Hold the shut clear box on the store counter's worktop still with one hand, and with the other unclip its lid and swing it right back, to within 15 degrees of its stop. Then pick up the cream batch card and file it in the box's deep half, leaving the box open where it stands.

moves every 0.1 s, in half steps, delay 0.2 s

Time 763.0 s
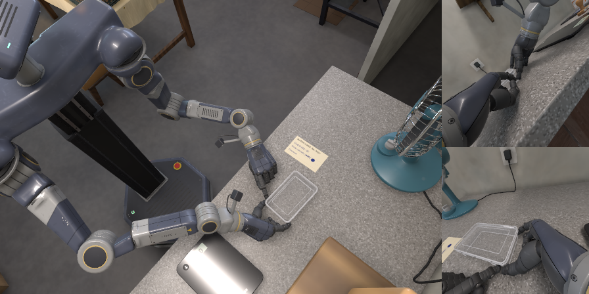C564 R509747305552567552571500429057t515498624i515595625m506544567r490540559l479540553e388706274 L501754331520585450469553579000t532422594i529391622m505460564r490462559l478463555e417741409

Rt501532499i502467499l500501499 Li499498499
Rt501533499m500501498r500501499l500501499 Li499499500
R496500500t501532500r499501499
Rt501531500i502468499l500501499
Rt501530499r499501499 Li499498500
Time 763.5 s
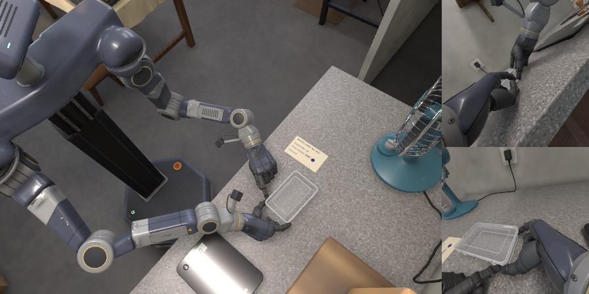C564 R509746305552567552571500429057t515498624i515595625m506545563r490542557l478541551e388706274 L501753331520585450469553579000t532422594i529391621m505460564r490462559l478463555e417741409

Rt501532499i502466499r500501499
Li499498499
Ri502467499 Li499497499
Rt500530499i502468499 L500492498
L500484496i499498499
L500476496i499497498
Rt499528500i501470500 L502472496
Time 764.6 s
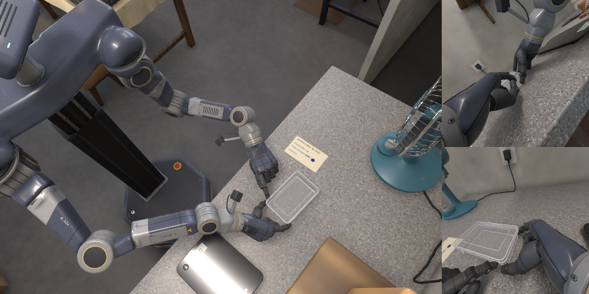C564 R509746304553567552570500429057t517498624i515596625m506545563r490543556l478542551e388706274 L502748330519585450469553579000t532422594i529394622m505460564r490462559l478463555e421740411

Rt497525500 L526462472i498497499
L530466468i498497499
L534472466
L540482464i497500500
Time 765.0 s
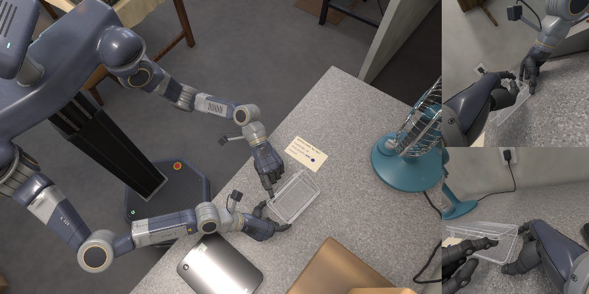C564 R509747304553567552570500429057t517499624i515596625m506545563r490543556l478542551e388706274 L506739325519585450469553579000t532422594i530387619m505460564r490462559l478463555e432737415

Rt496524500 L544490466
L548498471502498502500i495504502e558468491
L554508479504498502500i494505503e556466489
R496498500 L550508483504498502500i499506503e550468485
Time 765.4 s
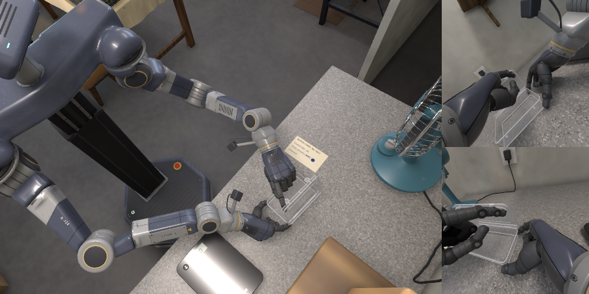C564 R509747305553567552570500429057t517499624i516596625m506545563r490543556l478542551e388706274 L514734317519584450470554579000t532422594i532382617m505460564r490462559l478463555e446731414

Ri502474501 L550510493508498502500i501505502
L548512499510500504500
L544514502510500504500i501502501
Rt499525501i500472500 L540516504512498504500
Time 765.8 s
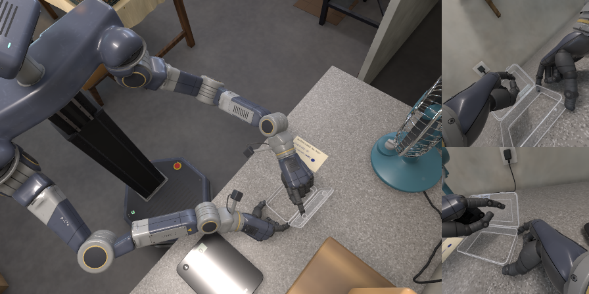C564 R509747305552567552571500429057t514498624i516596625m506545563r490543556l478542551e388706274 L526736314518587454468550581000t532422594i528389621m505460564r490462559l478463555e457724411

Rt499526500i500470499 L532518502512498504500
Rt500527500i501469499 L524520500510500502500
Rt500530500i502467499 L518520500508500502500
L512518500
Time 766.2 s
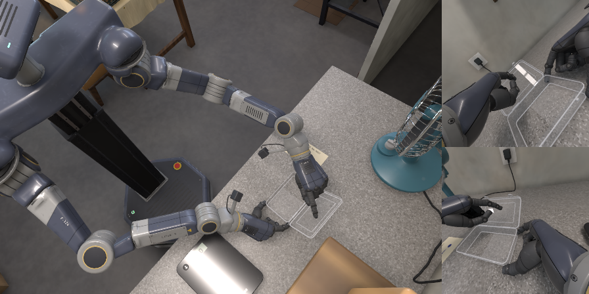C564 R509747305552567553571501429057t514499624i515596625m506545563r490543556l478542551e388706274 L535740315515591461467542585000t532422594i530390621m505460564r490462559l478463555e464718408

Rt500530500 L504508502502498500500
hold
Rt500533499i501465498 L498498500
Rt501534499 Li499500500
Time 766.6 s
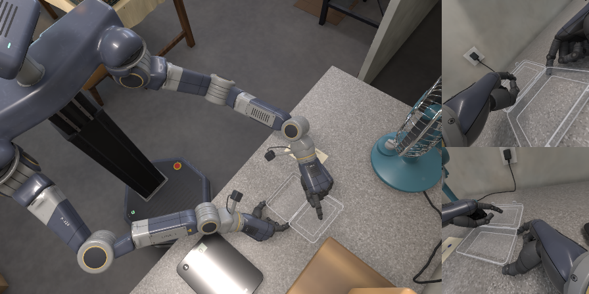C564 R509747304552567552571500429057t514498625i516595625m506545563r490543556l478542551e388706274 L539744315513592464466538586000t532422594i529390622m505460564r490462559l478463555e466716406

Ri502464498
Rt500526500i501473500
Rt500509501i500491501 L496498502
Rt500499500i500501500 L496500502
Rt500498500i500502500 L496500502500498500500
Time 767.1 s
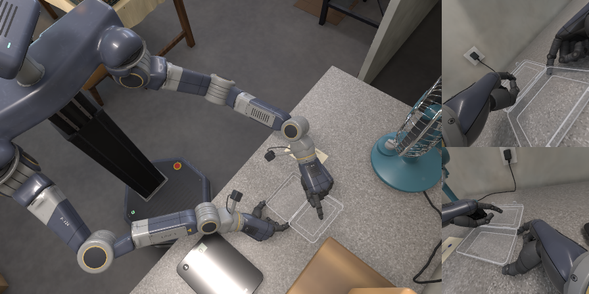C564 R509747305552567552571500429057t514498624i516595625m506545563r490543556l478542551e388706274 L539744315514593465466538586000t532422594i528390622m505460564r490462559l478463555e466716406

R496498500t499497500i500503500
R490498492500498498500t499497500i500503500 L498500500502498500500i501500500
R484494484500496498500t500493499i500509498m500499505r500498504l500498504 L498500502
R480480480500496500500t501494499i500507499m500499506r500499504l500499503 L496498502500498498500
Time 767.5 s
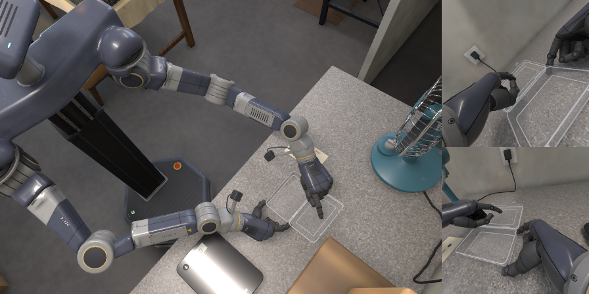C564 R509747305552567552571500429062t514495624i515598625m506545563r490543556l478542551e388706274 L539744315514592465465538586000t532422594i528390621m505460564r490462559l478463555e466717406

R478464478i500504499m500500506r500498507l501498506 L496494500
R472452474500498500500m500500506l501499503e480476464 L496476500500498500500
R464444474m500500505r500500504l500500502e474472460 L496452502
R452434475500500500500m500499504r500500502l500500502 L500434514
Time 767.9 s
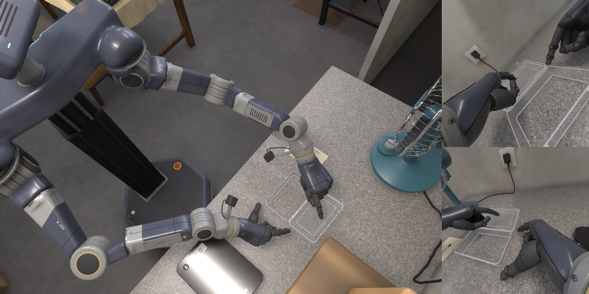C564 R505743300551567553572500431072t515488623i515606623m506544568r490541560l478540554e384704269 L539745315515593465464538585000t532422594i529390621m505460564r490462559l478463555e466717406

R440432483i500499500r500500502 L506430530502502500500
R428434493500502500500r500500502 L515454560504506502500e516474526
R422440503r500500502l501500502e448492467 L521486584504508502500e508482532
R426444507500502500500e452490471 L525506596504508502500e500488530
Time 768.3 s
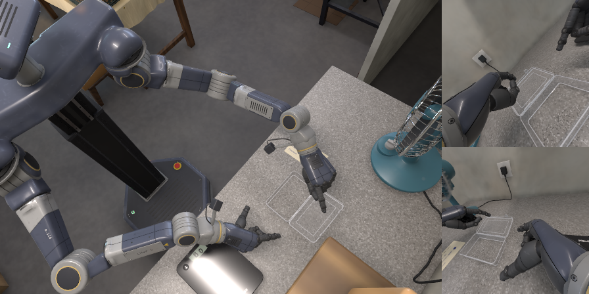C564 R496729295552567553572499431072t515488623i515606624m506543574r490541564l478539558e375700260 L540732319515593466464537586000t532422594i529390621m505460564r490462559l478463555e468713409

R432450507 L527512596504508502500e500488526
R440456505 L525514596506508502500
R450464503 L525516592506508502500
R470478502500502500500 L523528584504506502500
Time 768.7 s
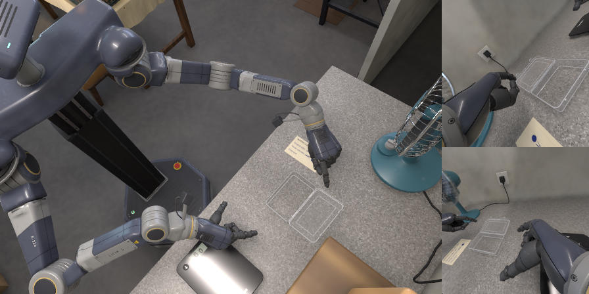C564 R480717296553567552571499429072t515488623i515605623m506543574r490541566l479539559e364699254 L545732339511594468468534589000t532422594i529390621m505460564r490462559l478463555e469710416

L517544570504506502500
L510552544
L504550518
L498530504
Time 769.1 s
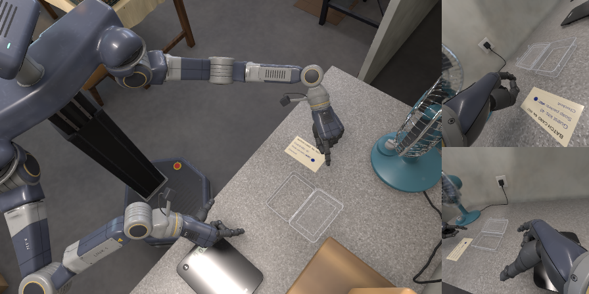C564 R473712296553567551570499429072t515488623i515605623m506543574r490541566l479539560e360699252 L550739357508595471473530591000t532422594i529390621m505460564r490462559l478463555e469708419

L496508500
hold
hold
hold
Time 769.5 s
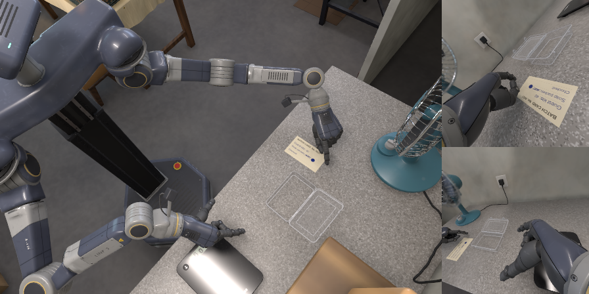C564 R474712296553567551570499429072t515488623i515605623m506543574r490541566l479539560e360699252 L551746360508595471473530592000t532422594i529390621m505460564r490462559l478463555e469709418

hold
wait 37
L496500500
L494514500502500500500
L494528500
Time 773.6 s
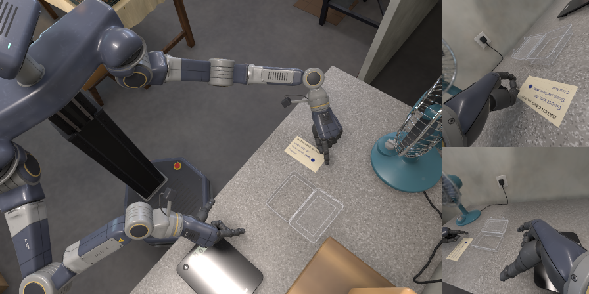C564 R473712296553567551570499429072t515488623i515605623m506543574r490541566l479539560e360699252 L551746360508595471473530592000t532422594i529390621m505460564r490462559l478463555e469709418

L496530500
L494524502
L484512510e490508512
L472504522e480514526
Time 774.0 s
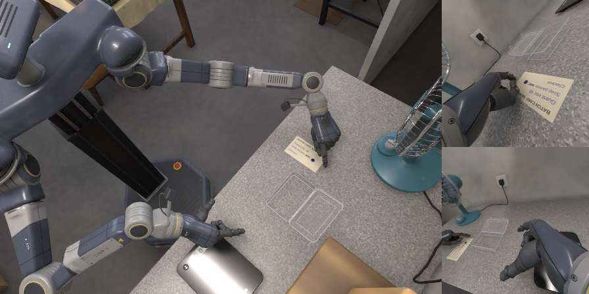C564 R474712296553567551570499429072t515488623i515605623m506543574r490541566l479539560e360699252 L551752360508596472473529592000t532422594i529390621m505460564r490462559l478463555e468710417

L458502536
L447500545i500504501
L441500549502500500500
L439502551i500505502
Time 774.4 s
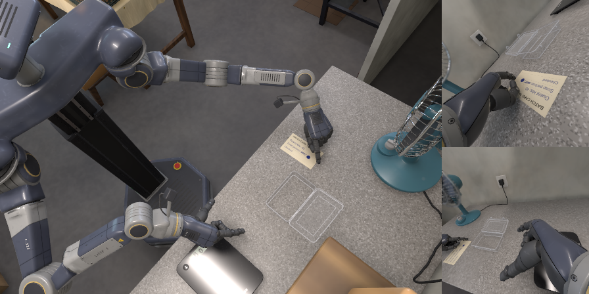C564 R473712296553567551570499429072t515488623i515605623m506543574r490541566l479539560e360699252 L544753365508596472473530592000t532422594i529387620m505460564r490462559l478463555e463714422

L439502551e446526531
L443500547e452520527
L454500537i499505502e462516518
L468498528i499505502e476510512
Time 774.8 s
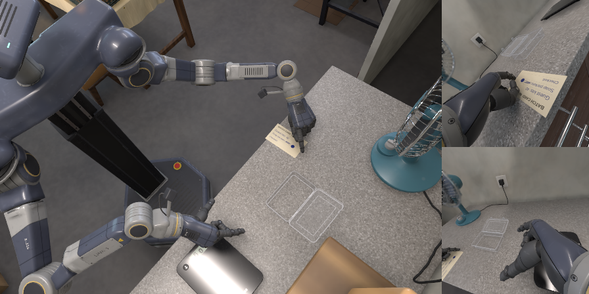C564 R473712296553567551570499429072t515488623i515605623m506543574r490541566l479539560e360699252 L532753376509596472472530591000t532422594i529388621m505460564r490462559l478463555e451721429

L482480516
L496458510i500505502
L510442528i501501500
L517440552i501498499
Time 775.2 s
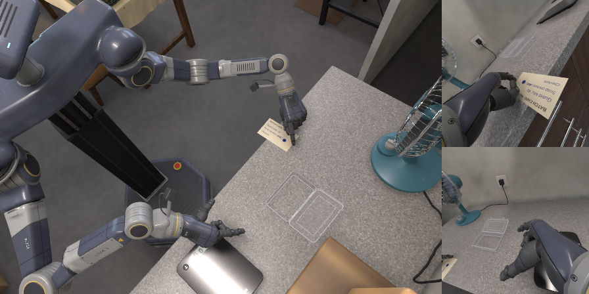C564 R473712296553567551570499429072t515488623i515605623m506543574r490541566l479539560e360699252 L527750381509596472473529592000t532422594i528393622m505460564r490462559l478463555e445724432

L521450564i500497499
L519462560i500497499
L510478536
hold
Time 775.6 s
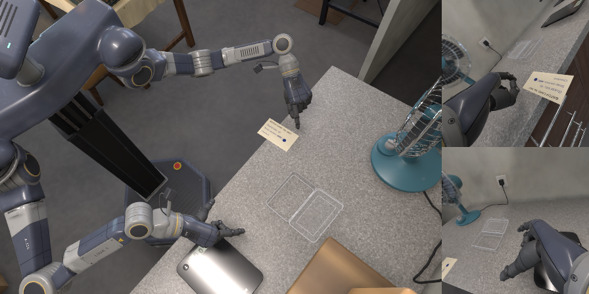C564 R473712296553567551570499429072t515488623i515605623m506543574r490541566l479539560e360699252 L531739392508596472473529592000t532422594i529391622m505460564r490462559l478463555e449718437

L498496500
hold
hold
hold
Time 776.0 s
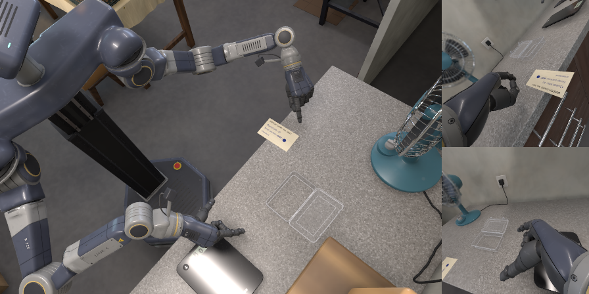C564 R473712296553567551570499429072t515488623i515605623m506543574r490541566l479539560e360699252 L532737395508596472473529592000t532422594i529390621m505460564r490462559l478463555e451715438

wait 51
Lt500501501
Lt500512513i499501501m500501509
Lt496536528i497502502m500494535r500500502
Lt490562530i496505503m500469555l501499501
Lt487569518i496504502m500436550r500499504l501499503
Lt486556503m501440527r500499504
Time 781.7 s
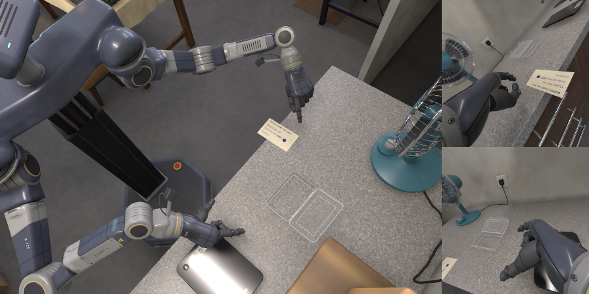C564 R473712296553567551570499429072t515488623i515605623m506543574r490541566l479539560e360699252 L532737395508596473473529592000t532433608i528390622m506462576r490462559l478463555e451715438

Lt491534496
Lt495517496m501486499l501500501
Lt498507498r500499501l501499501
Lr500499501
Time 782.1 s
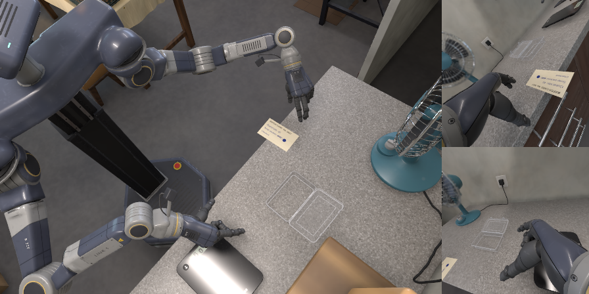C564 R473712296553567551570499429072t515488623i515605623m506543574r490541566l479539560e360699252 L532737395508596473473529592094t517505625i524394624m506398626r490461564l478462558e451715438

Lr500499501l500499501
Lt500499500i500503501m500502500r500499501
L492500502496502498500t500490501i500514501m500510500l500500501
L484500506488506498500t500489501i500515501m500512500e492504504
L476500512482510498500t500485501i500512500m500512500
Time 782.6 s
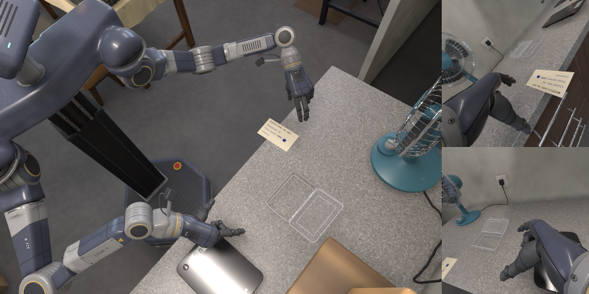C564 R473712296553567551570499429072t515488623i515605623m506543574r490541566l479539560e360699252 L532737395508596473473529592096t515512623i524395624m506394625r490460565l479461559e451715438

L470500516478512498500t500487500i500511500m500512500
L466502516474512498500t500487500i500511500m500512500
L464502516474514496500t500494500i500505500m500512500
L464502518472516496500t500495500i500504500m500505500
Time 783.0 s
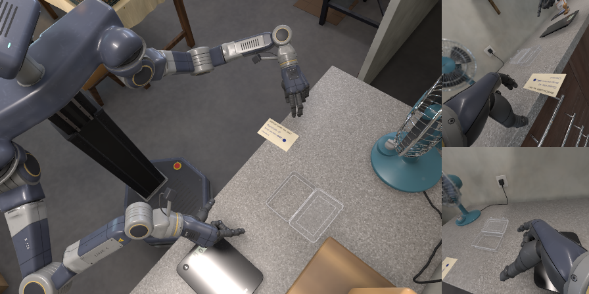C564 R473712296553567551570499429072t515488623i515605623m506543574r490541566l479539560e360699252 L528737397508592461479540589071t515496624i524412625m506409625r490460566l479461560e448717438

L464504518472516498500t500499500i500501500m500501500
L464506516472516498500t500489499i500507499m500504499r500500499l500500499
L464508514472516496500t500497500i500501500m500502500r500500501l501500500
L464518510474514496500t501489499i500506500m500507499r500500499l500500499
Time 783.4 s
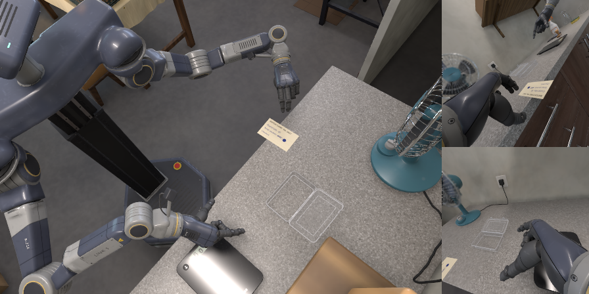C564 R473712296553567551570499429072t515488623i515605623m506543574r490541566l479539560e360699252 L521738400505581442490559580054t515488624i524420626m506418625r490460566l479461560e445720437

L466530504476514498500t500503500i500498500m500500501r500500501l500500501
L476540496482510500500i500498500m500499500
L488544490
L494532490
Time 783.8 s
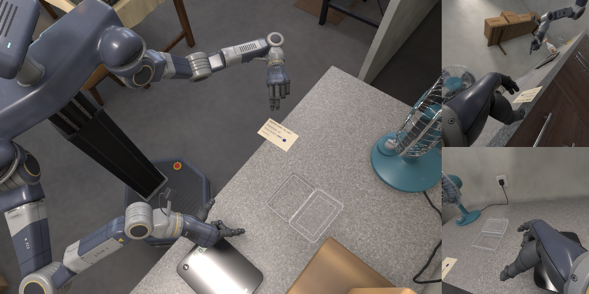C564 R473712296553567551570499429072t515488623i515605623m506543574r490541566l479539560e360699252 L513742402500567426500574567041t516480624i524424625m506423625r490460565l479461559e445721435

L496512494
hold
hold
hold
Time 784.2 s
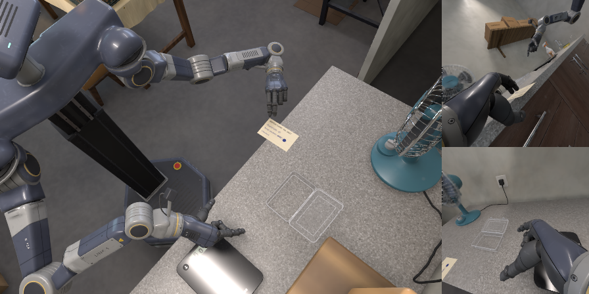C564 R474712296553567551570499429072t515488623i515605623m506543574r490541566l479539560e360699252 L512749400498565424501576565050t515485624i524421625m506421625r490460566l478461560e447722433

hold
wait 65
L496500484498502500500t500498500i500502500m500501500
L496500468t500495500i500505500m500505500e496506494
L496498458
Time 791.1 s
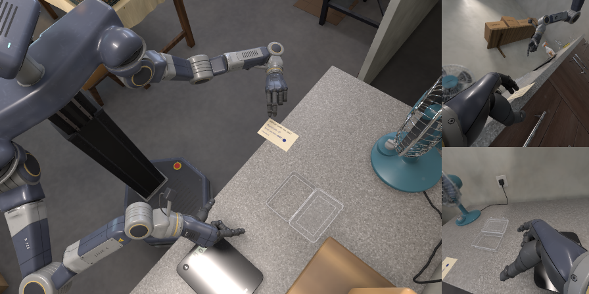C564 R473712296553567551570499429072t515488623i515605623m506543574r490541566l479539560e360699252 L512749400498565424501576565050t515485624i524421625m506421625r490460566l478461560e447722433

L496498460t500496500i500505500m500505500
L496498464t500496500i500505500m500505500
L496498472i500505500m500505500
L498498486t500497500i500505500m500505500
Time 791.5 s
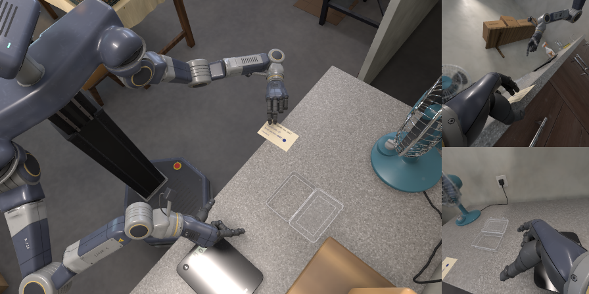C564 R473712296553567551570499429072t515488623i515605623m506543574r490541566l479539560e360699252 L512749391497564424502577564039t515481624i524427625m506426625r490460566l478461560e445724431

L498498496t500497500i500505500m500505500
Lt500497500i500505500m500505500
Lt500496500i500505500m500505500
Li500505500m500505500
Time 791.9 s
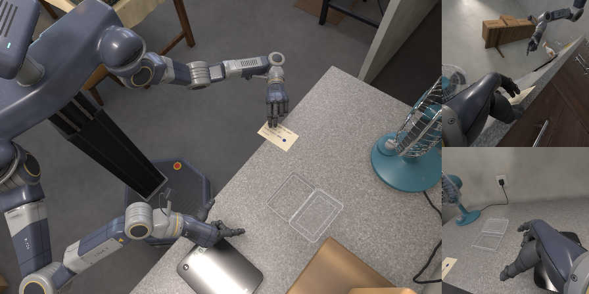C564 R473712296553567551570499429072t515488623i515605623m506543574r490541566l479539560e360699252 L512749388497564423502577564029t515477624i524433625m506433625r490460566l478461560e444726430

Lt500496500i500505500m500505500
Lt500496500i500505500m500505500
Lt500496500i500505500m500505500
Lt500496500i500505500m500505500
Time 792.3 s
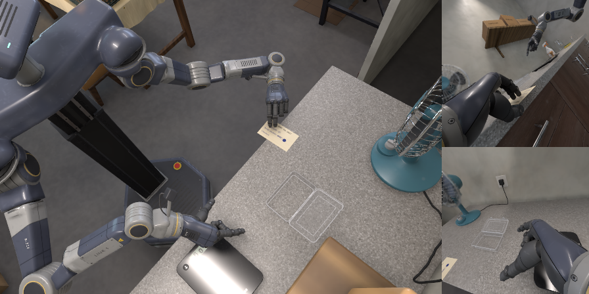C564 R473712296553567551570499429072t515488623i515605623m506543574r490541566l479539560e360699252 L512749388497564423502577564019t515473624i524439626m506439625r490460566l478461560e444726430

Lt500496500i500506500m500505500
Lt499496500i500506500m500505500
Lt499498500i500505500m500500499
Lt500495498i499503498m500503498r500500499l501500499
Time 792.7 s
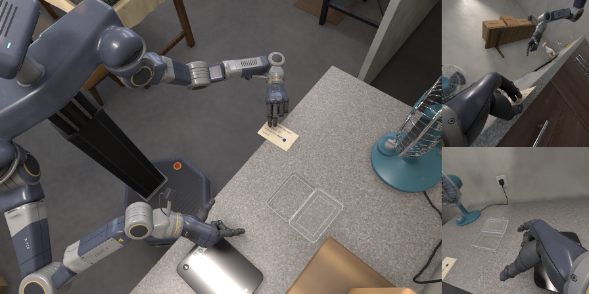C564 R473712296553567551570499429072t515488623i515605623m506543574r490541566l479539560e360699252 L512749388498564423502577564009t515469624i524445626m506444626r490460566l478461560e444726430

Lt501491497i498503497m500504497r500500497l501500497
Lt501490497i498504497
Lt501490498i499507498m499506498r500500497l501500497
Lt501490498m499507498r500500497l500500497
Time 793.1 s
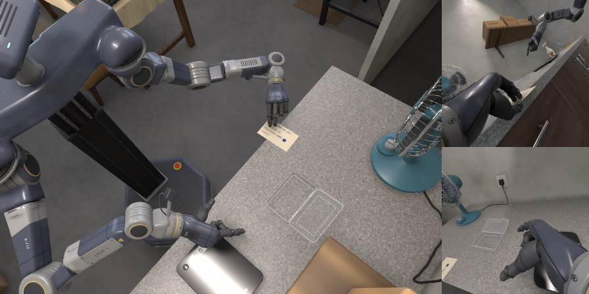C564 R473712296553567551570499429072t515488623i515605623m506543574r490541566l479539560e360699252 L512749388498564423502577564006t515466623i523446625m507444625r490460564l479461558e444726430

Lt501489497i499507498m499508497r500500497
Lt501487496m500508497r500500497l500500498
Lr500500497l501499498
hold
Lm499508496r500499498l500499498
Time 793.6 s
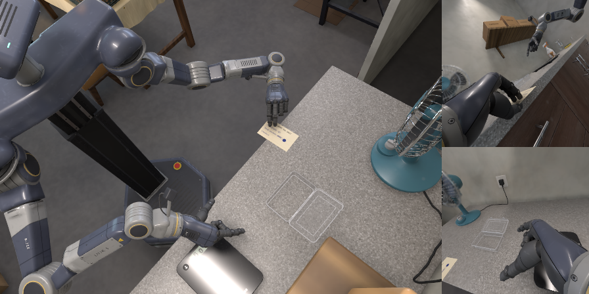C564 R473712296553567551570499429072t515488623i515605623m506543574r490541566l479539560e360699252 L512748388498564423502577564005t515466624i524447625m506445625r490460560l479461555e444726430

hold
L496494498
L496476500r499499499l500499499
L498454500
L498432496502498498500
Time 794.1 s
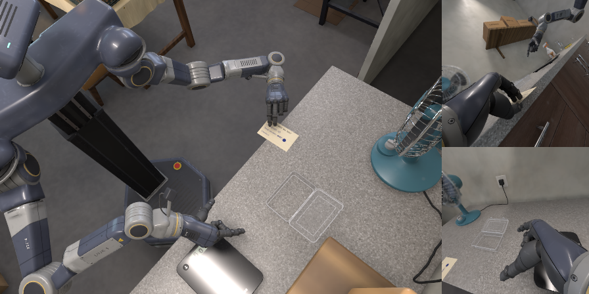C564 R473712296553567551570499429072t515488623i515605623m506543574r490541566l479539560e360699252 L511747388497564423502577564003t515465624i524448625m506445625r490459558l479460552e444726430

L496416488502494498500m499508496r500499499l500499499e486504508
L494416468506484496500
L493428448508476492500i499505498m500505498r500499499
L493452436510470490500
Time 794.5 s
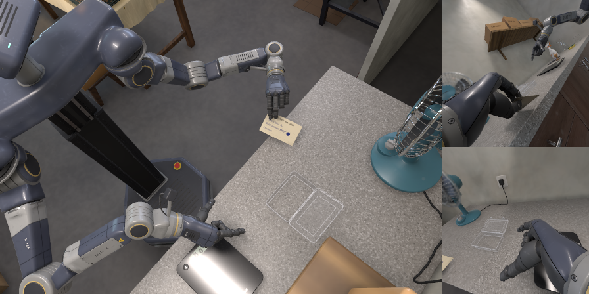C564 R474712296553567551570499429072t515488623i515605623m506543574r490541566l479539560e360699252 L512732386501565424500576565000t516461623i523450625m506449623r490458557l478458551e442726431

L493474432510468490500
L493484430510466490500
L493488430510466488500
L493490430510468488500
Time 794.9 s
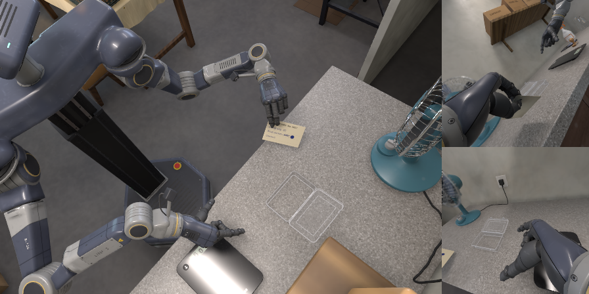C564 R473712296553567551570499429072t515488623i515605623m506543574r490541566l479539560e360699252 L512724372522571433490570570000t516461623i524450625m506449624r490458556l478458551e432733425

L493492430510468490500
L493492428510466490500
L493492428510466488500
L495492430510468488500
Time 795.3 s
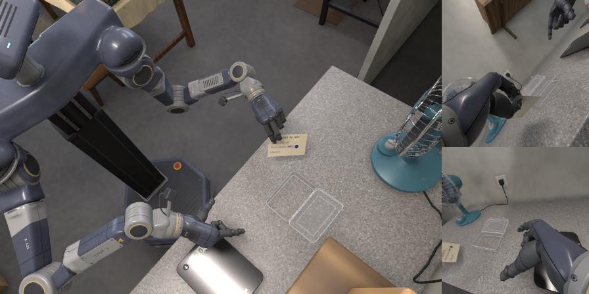C564 R473712296553567551570499429072t515488623i515605623m506543574r490541566l479539560e360699252 L512722357543573447477566572000t516461623i524450625m506449624r490458556l478458551e422740414

L495492432510468490500
L495492434512468490500
L495494436512470490500
L497496440510472490500
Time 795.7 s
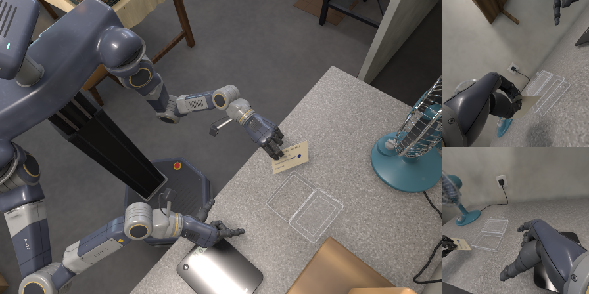C564 R473712296553567551570499429072t515488623i515605623m506543574r490541566l479539560e360699252 L512720342559573465464562569000t516461623i524450625m506449624r490458556l478458551e416742406

L497496442510472490500
L497496438510472490500
L499494434510468490500
L501492432510466488500e588478463
